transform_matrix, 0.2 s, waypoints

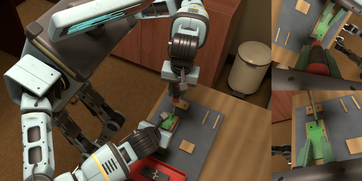R 465 -88 931, 2 79 -61, 100 -1 2, 20. L 474 -27 1059, 0 0 -100, -97 -23 1, 29. Base. Camera 652 -632 1821, -31 56 -77, 88 48 0
right matrix: -0.005 1.000 0.018 0.465 0.609 -0.011 0.793 -0.088 0.793 0.016 -0.609 0.931; gripper: 0.020
left matrix: 0.233 -0.973 -0.005 0.474 -0.973 -0.233 -0.002 -0.027 0.000 0.005 -1.000 1.059; gripper: 0.029
base: 0.000 0.000 0.000

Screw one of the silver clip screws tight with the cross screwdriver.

right matrix: -0.005 1.000 0.018 0.465 0.613 -0.011 0.790 -0.088 0.790 0.015 -0.613 0.929
left matrix: 0.681 -0.732 -0.003 0.473 -0.732 -0.681 -0.004 -0.027 0.000 0.005 -1.000 1.059; gripper: 0.000
